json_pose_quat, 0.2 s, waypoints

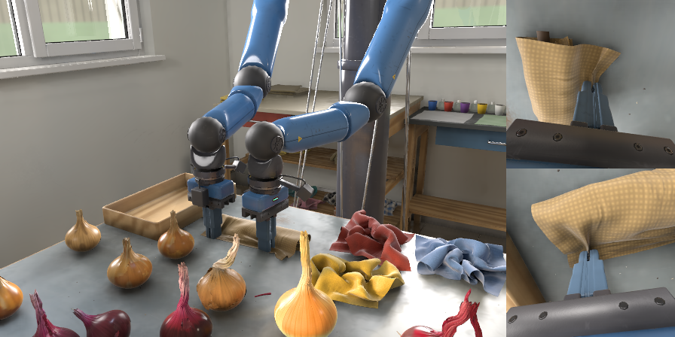R 608 -32 14, 0 0 -100, -4 100 0, 2. L 591 100 14, 1 0 -100, 100 -5 1, 2. Base. Camera 1262 589 452, -75 -58 -31, -60 80 -3
{"right": {"position": [0.608, -0.032, 0.014], "rotation": [0.000, 0.022, -1.000, -0.002], "gripper": 0.002}, "left": {"position": [0.591, 0.100, 0.014], "rotation": [0.003, 0.725, 0.689, 0.000], "gripper": 0.002}, "base": [0.000, 0.000, 0.000]}

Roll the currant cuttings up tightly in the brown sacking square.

{"right": {"position": [0.608, -0.034, 0.012], "rotation": [0.002, 0.023, -1.000, -0.001], "gripper": 0.003}, "left": {"position": [0.592, 0.101, 0.012], "rotation": [0.002, 0.725, 0.689, 0.000], "gripper": 0.003}}
